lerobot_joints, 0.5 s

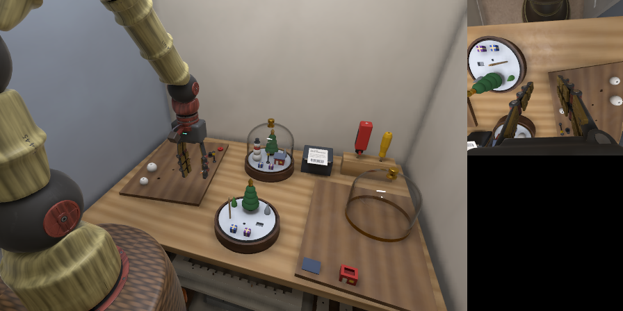R joints 7 0 39 107 -1 34 -2, 465 -57 169, -1 -1 -100, 8 100 -1, 55. Torso joints 285. Base. Camera -164 -379 668, 81 24 -54, 27 -96 -3
{"j1.pos": 7.1, "j2.pos": -0.4, "j3.pos": 39.3, "j4.pos": 107.1, "j5.pos": -1.1, "j6.pos": 34.1, "j7.pos": -1.8, "grip.pos": 42, "t1.pos": 284.7, "forward.pos": 0.0, "left.pos": 0.0, "turn_left.pos": 0.0}

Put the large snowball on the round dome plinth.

{"j1.pos": -6.0, "j2.pos": 7.7, "j3.pos": 37.9, "j4.pos": 98.5, "j5.pos": -0.1, "j6.pos": 35.9, "j7.pos": 10.5, "grip.pos": 42, "t1.pos": 284.7, "forward.pos": 0.0, "left.pos": 0.0, "turn_left.pos": 0.0}
